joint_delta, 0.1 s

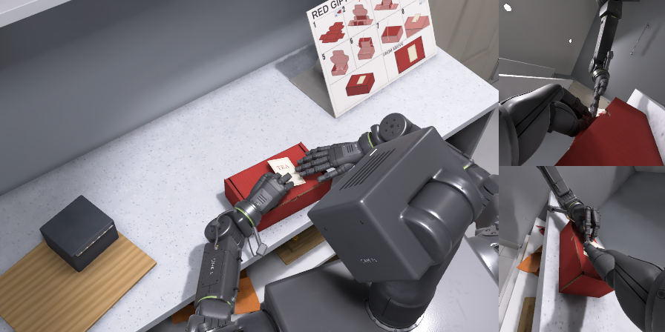R joints 38 39 -45 64 104 -60 -80, 550 -221 902, 7 21 -97, 28 93 22, 25, tips 46 87 62, 22 121 81, 4 128 88, -14 122 82, -33 103 71. L joints 22 -1 -29 56 -52 45 42, 550 -105 941, 55 -70 -44, 2 54 -84, 0, tips 13 -33 103, 20 -41 105, 5 -42 105, -9 -36 47, -19 -35 42. Torso joints 855. Base. Camera -155 261 2021, 57 -22 -79, -35 -94 1

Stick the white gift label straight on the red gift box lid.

R496486501476500502480499i500501499m500500499r499500500l500500500 Lt501491497i498505499m500504498r500501501l500500500 B500500500
